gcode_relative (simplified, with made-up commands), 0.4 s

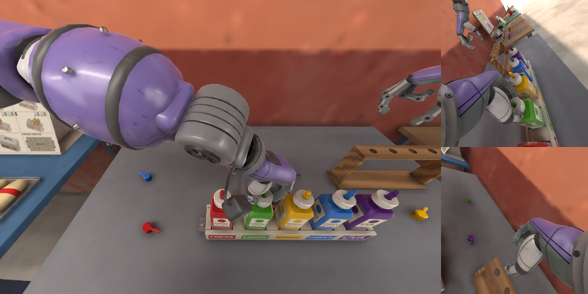R 489 -442 288, 0 0 -100, 87 49 0, 46, tips 15 16 124, 24 77 125, 6 77 125, -10 40 66. L 325 -94 188, 0 2 -100, -27 96 1, 30, tips 16 -24 124, 24 -69 125, 6 -70 125, -10 -41 59. Base. Head 0 45. Camera 176 0 487, 71 0 -71, 0 -100 0

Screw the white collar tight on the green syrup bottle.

T2 G91 G1 X0.8 Y-0.7 Z-0.1 A-0.3 B0.0 C-34.2 S15.3
T2 M100 (thumb) -0.8 5.6 0.3
T2 M100 (index) 0.8 -2.2 0.2
T2 M100 (middle) 0.3 -2.3 0.3
T2 M100 (ring) 0.0 -1.0 -1.4
